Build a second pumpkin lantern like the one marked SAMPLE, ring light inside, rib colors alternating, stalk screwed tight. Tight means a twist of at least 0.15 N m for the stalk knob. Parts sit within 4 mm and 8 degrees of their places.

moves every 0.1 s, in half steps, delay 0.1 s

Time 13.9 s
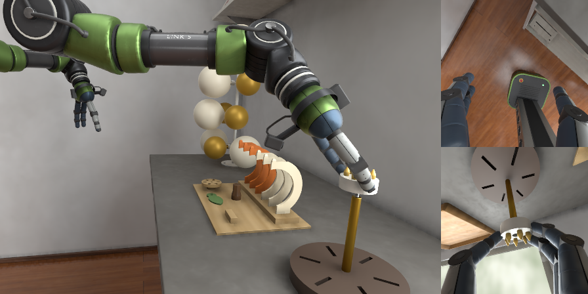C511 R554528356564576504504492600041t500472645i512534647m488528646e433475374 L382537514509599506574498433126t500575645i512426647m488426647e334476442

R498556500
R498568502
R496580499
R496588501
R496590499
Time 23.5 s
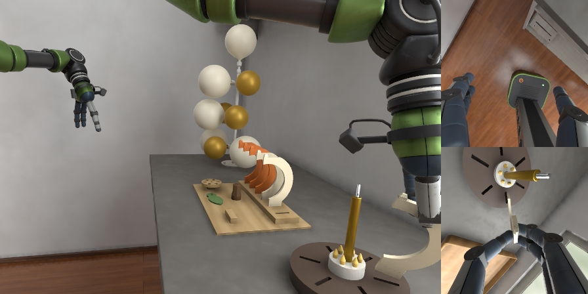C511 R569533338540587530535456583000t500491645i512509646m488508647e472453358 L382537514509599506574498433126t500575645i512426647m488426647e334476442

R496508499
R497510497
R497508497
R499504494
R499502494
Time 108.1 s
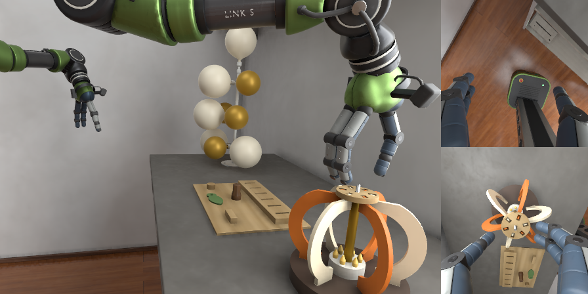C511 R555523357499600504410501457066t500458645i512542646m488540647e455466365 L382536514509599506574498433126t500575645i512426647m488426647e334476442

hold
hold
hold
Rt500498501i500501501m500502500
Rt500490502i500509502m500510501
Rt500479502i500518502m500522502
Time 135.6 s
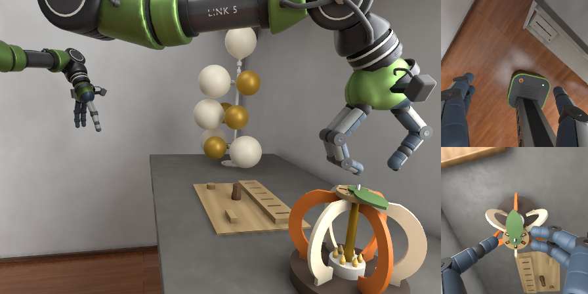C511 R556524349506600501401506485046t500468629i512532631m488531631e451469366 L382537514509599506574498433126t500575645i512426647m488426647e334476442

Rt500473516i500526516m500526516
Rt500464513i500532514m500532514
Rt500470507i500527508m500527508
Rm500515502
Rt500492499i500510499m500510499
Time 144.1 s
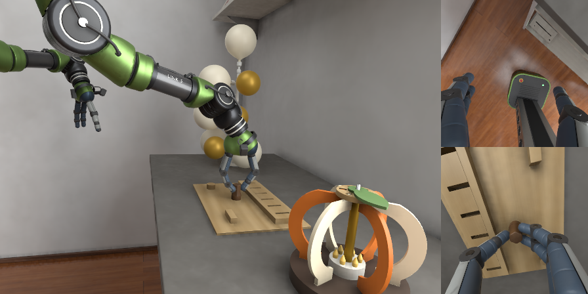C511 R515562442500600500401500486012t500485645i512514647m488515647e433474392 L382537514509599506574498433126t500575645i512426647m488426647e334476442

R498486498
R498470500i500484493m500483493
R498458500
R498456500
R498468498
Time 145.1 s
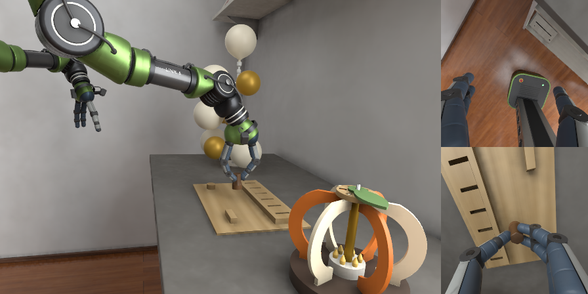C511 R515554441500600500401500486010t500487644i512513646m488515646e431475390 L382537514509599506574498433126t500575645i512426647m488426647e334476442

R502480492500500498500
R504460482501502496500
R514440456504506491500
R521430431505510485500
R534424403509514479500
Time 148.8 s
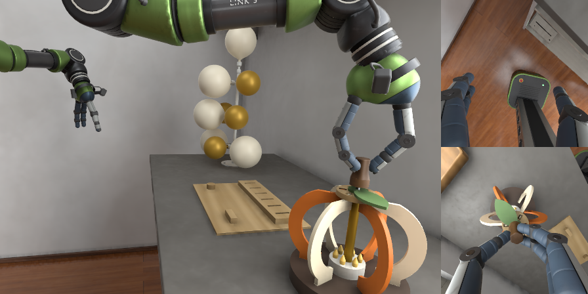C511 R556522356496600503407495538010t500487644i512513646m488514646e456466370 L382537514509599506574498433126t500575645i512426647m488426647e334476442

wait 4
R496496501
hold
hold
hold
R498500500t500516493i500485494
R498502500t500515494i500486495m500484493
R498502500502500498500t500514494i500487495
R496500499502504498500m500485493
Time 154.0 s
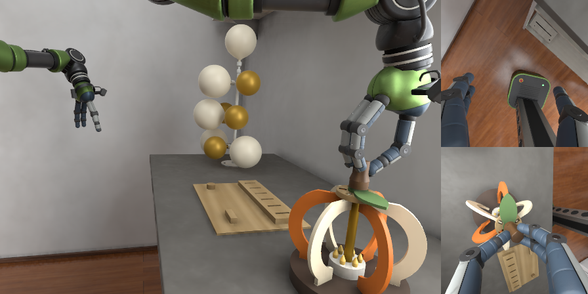C511 R556522357465594494408465483011t500485645i512513647m488515646e474453368 L382537514509599506574498433126t500575645i512426647m488426647e334476442

Rt500501500i500499500m500499500
Rt500498500i500502500m500502500
Rt500497500i500503500m500503500
Rt500497500i500504500m500504500
R496498499t500493500i500509500m500508500
Rt500491500i500509500
Rt500491500m500506500
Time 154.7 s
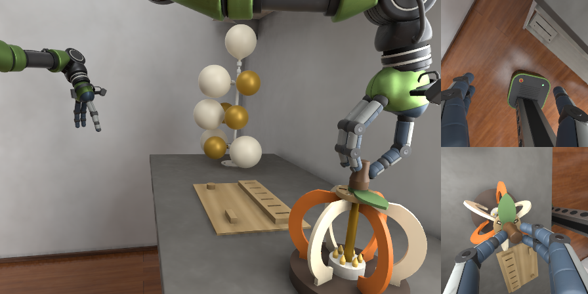C511 R556523357464593493408464483027t500477645i512521647m488522647e474453368 L382537514509599506574498433126t500575645i512426647m488426647e334476442

Rt500497500
hold
R498498502500488500500
R497498503500466500500t500501500
R495498505500434500500
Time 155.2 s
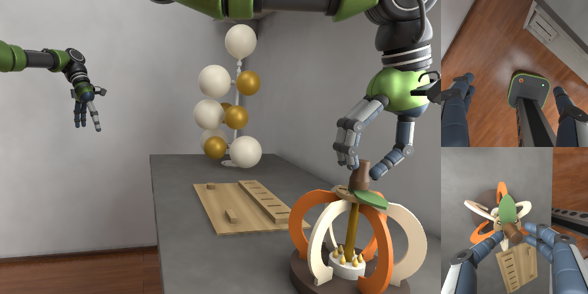C511 R556523357465593492409464480034t500474645i512525647m488525647e474453368 L382537514509599506574498433126t500575645i512426647m488426647e334476442

R493498505500400500500
R493498505500376498500
R492498507502364498500
R492498507502360500500
R493496505502358500500
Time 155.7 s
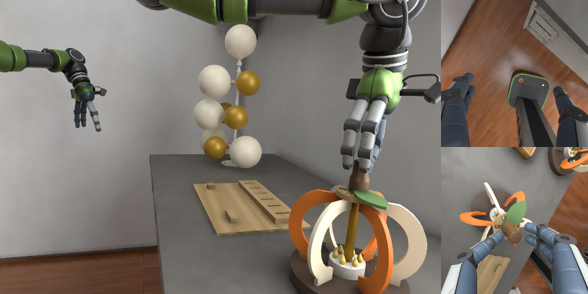C511 R555523357479593470447464423034t500474645i512525647m488525647e472455369 L382537514509599506574498433126t500575645i512426647m488426647e334476442

R491498502500358500500
R491498502502358500500
R492498500502358500500
R490498500502356500500
R490498498500356500500
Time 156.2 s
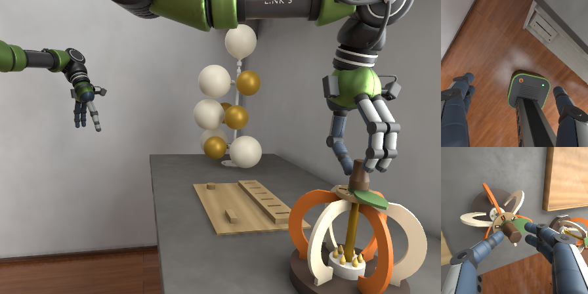C511 R555523357518593468545464418034t500474645i512525647m488525647e467459369 L382537514509599506574498433126t500575645i512426647m488426647e334476442

R492498498500358500500
R493498496500358502500
R493498494500358502500
R495498495500358502500
R495498495500356502500
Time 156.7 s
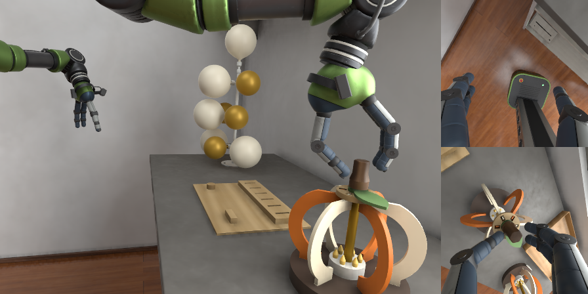C511 R555523357536593494592463485034t500474645i512525647m488525647e465460368 L382537514509599506574498433126t500575645i512426647m488426647e334476442

R497498495500356502500
R497496495500356502500
R499496494500356500500
R499498494498358500500
R501498496498358500500
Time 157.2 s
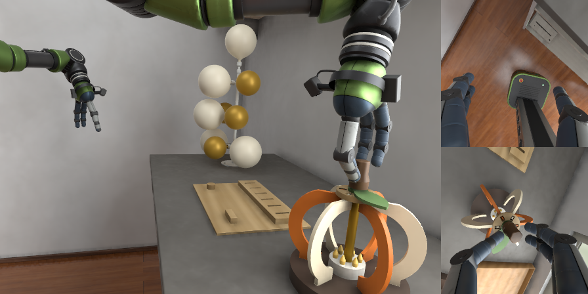C511 R555523356524593528561463570034t500474645i512525647m488525647e467459367 L382537514509599506574498433126t500575645i512426647m488426647e334476442

R502498498498356500500
R502498498498356500500
R504496499498356500500
R504496501498358498500
R503496503498358498500
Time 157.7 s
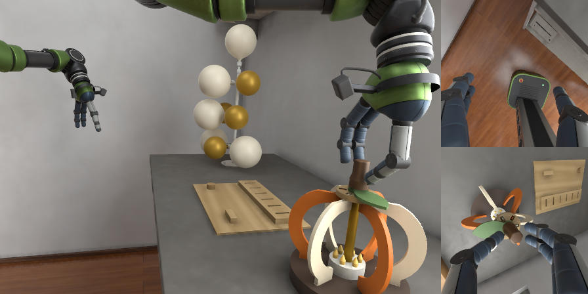C511 R555523356489593535473463589034t500474645i512525647m488525647e471455366 L382537514509599506574498433126t500575645i512426647m488426647e334476442

R502498502498370498500
R502498502498392498500
R500498502500422498500
R500496500500456498500
hold
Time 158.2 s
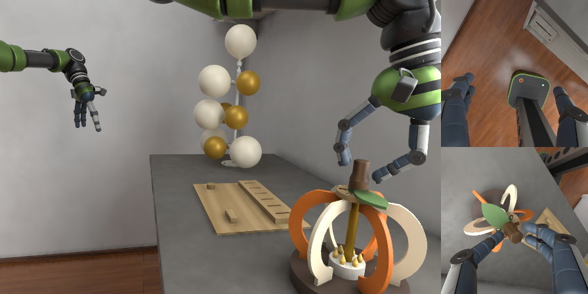C511 R556523357468593517418464544034t500474645i512525647m488525647e474453367 L382537514509599506574498433126t500575645i512426647m488426647e334476442

hold
hold
hold
Rt500504500i500495500m500496500
Rt500505500i500494500m500495500
Rm500495500
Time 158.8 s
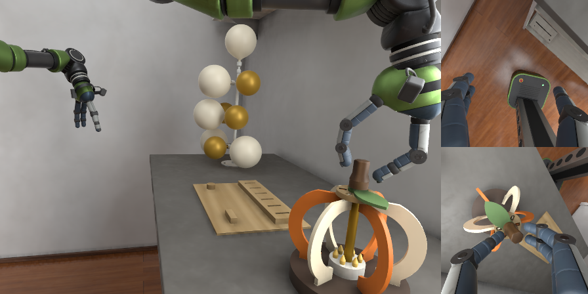C511 R556523356468593515416464540030t500476645i512523647m488523647e474453366 L382537514509599506574498433126t500575645i512426647m488426647e334476442

Rt500505500i500494500m500495500
Rt500505500i500494500m500495500
Ri500494500m500495500
Rt500505500i500494500m500495500
Rt500499500i500494500m500495500
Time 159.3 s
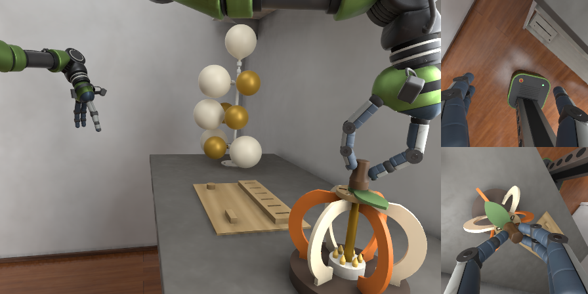C511 R556523356468593516416464540016t500482646i512514647m488516647e474453366 L382537514509599506574498433126t500575645i512426647m488426647e334476442

R496498501t500501500i500498500m500499500
Rt500509496i500492496m500493497
Rt500519491i500487493m500487494
Rt500525488i500482491m500482492
R498496502500504500500
R496496501500522500500t500522490
R494494501500546500500
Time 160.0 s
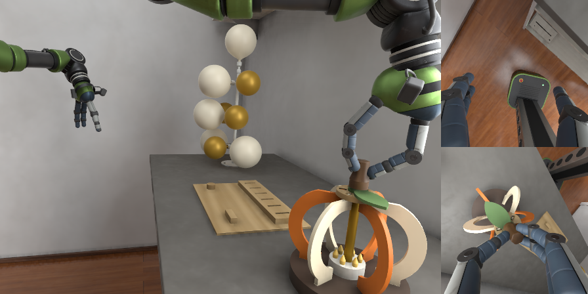C511 R556523356468593516416464540011t500485644i512511646m488514646e474453367 L382536514509599506574498433126t500575645i512426647m488426647e334476442

R490494498500582500500
R490496498500612502500
R488496497500632502500
R488496499500640500500
R488496499500644500500
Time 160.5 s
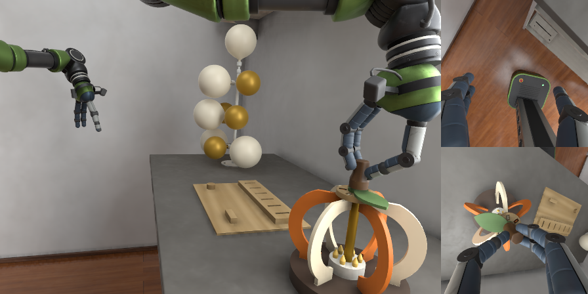C511 R555523356484593532458464583010t500484644i512511646m488513646e471456366 L382536514509599506574498433126t500575645i512426647m488426647e334476442

R487496501500644500500
R489496504500644502500
R489496504500644502500
R490496506500644502500
R490496506502644502500
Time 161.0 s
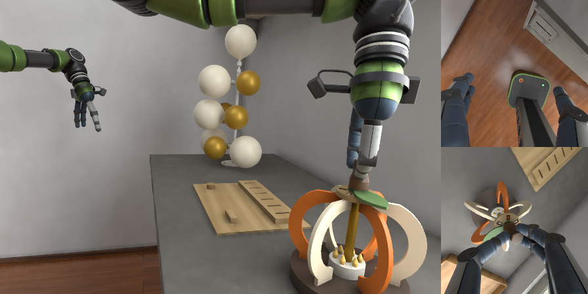C511 R555523356519593530548464580010t500484644i512511646m488513646e466459367 L382536514509599506574498433126t500575645i512426647m488426647e334476442

R492496507502644500500
R494496507502644500500
R496496507502644500500
R496496507502644500500
R498496508502644500500
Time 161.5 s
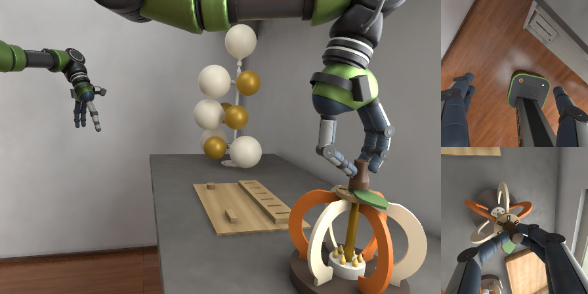C511 R554523357536593500593464501010t500485644i512511646m488513646e465461368 L382537514509599506574498433126t500575645i512426647m488426647e334476442

R499496506502644500500
R501496506502644500500
R501496504502644500500
R502496502502644500500
R502496502500644500500
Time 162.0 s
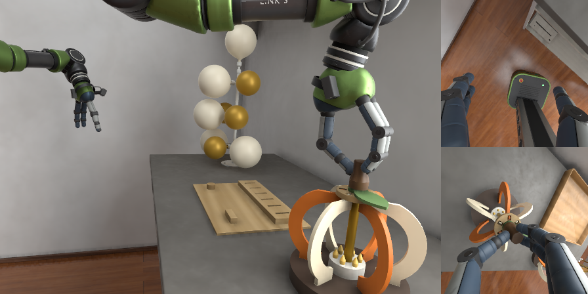C511 R555523358522593471558464427010t500485644i512511646m488513646e467459369 L382537514509599506574498433126t500575645i512426647m488426647e334476442

R502496500500644498500
R502496498500644498500
R500496498500644498500i500484493m500482492
R501496496500644498500
R499496496498644498500
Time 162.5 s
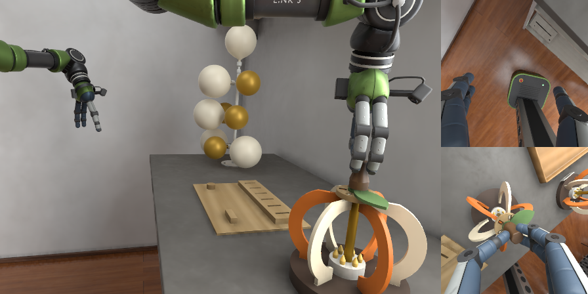C511 R556523358487593466469464412010t500484644i512511646m488513646e471456369 L382537514509599506574498433126t500575645i512426647m488426647e334476442

R497496495498640498500
R497496495498620498500
R497496495500594498500
R495496497500560500500
hold
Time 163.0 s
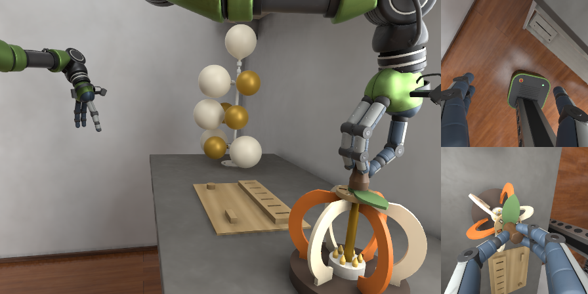C511 R556523357466593491410464474010t500484644i512511646m488513646e474453368 L382536514509599506574498433126t500575645i512426647m488426647e334476442

R494496501
R494496501498504500500
hold
hold
hold
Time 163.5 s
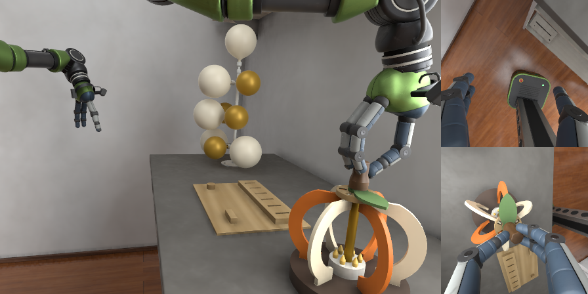C511 R556523357465594494408465483010t500484644i512511646m488513646e473454368 L382537514509599506574498433126t500575645i512426647m488426647e334476442

Rt500511496i500492497m500491497
Rt500500499i500499500m500499500
Rt500498500i500501500m500501500
Rt500498500i500503500m500503500
Rt500497500i500504500m500504500
Rt500493500i500512499m500510499
Rt500491500i500513499m500509500
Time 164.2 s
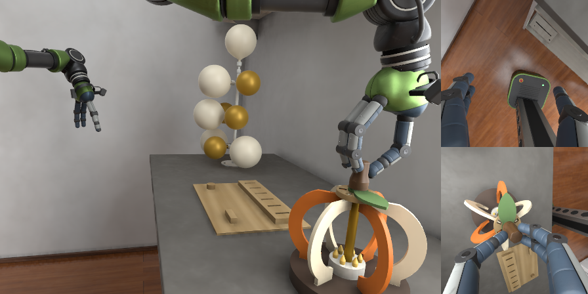C511 R556523357465594494408465483019t500480645i512515647m488517647e474453368 L382537514509599506574498433126t500575645i512426647m488426647e334476442

Rt500493501i500510500
Rt500498501i500504501
hold
R498498502500488500500i500499500
R497498503500466500500t500501500
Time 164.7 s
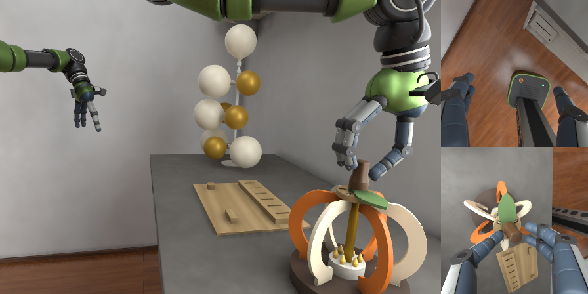C511 R556523357465593493408464481034t500474646i512525647m488524646e474453368 L382536514509599506574498433126t500575645i512426647m488426647e334476442

R495496505500434500500
R493496505500402500500
R493498505500378500500
R492498507500364500500
R492498507500358500500
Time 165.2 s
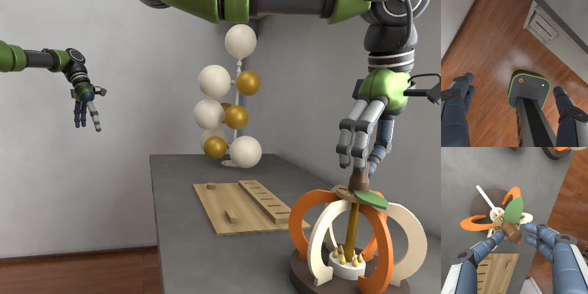C511 R555523357474593475433464435033t500474646i512525646m488524646e472455369 L382537514509599506574498433126t500575645i512426647m488426647e334476442

R493498505502356500500
R491498504502356500500
R491498502502358500500
R492498500502358500500
R490498498502358500500
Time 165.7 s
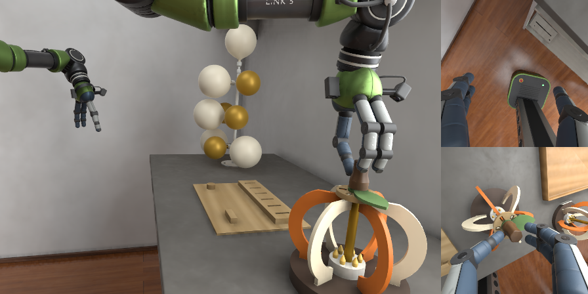C511 R555523357508593464519463409033t500474646i512525646m488524646e468458370 L382537514509599506574498433126t500575645i512426647m488426647e334476442

R490498498502358500500
R492498498500358500500
R493498496500358502500
R495498495500356502500
R495498495500356502500
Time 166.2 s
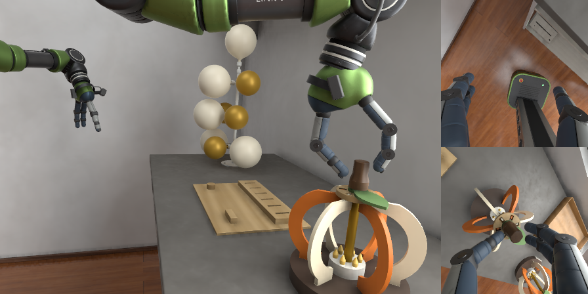C511 R554523357534593487587463467033t500474646i512525646m488524646e465460369 L382537514509599506574498433126t500575645i512426647m488426647e334476442

R495498495500356502500
R497496495500356502500
R497496495500358500500
R499496494500358500500
R499498494498356500500
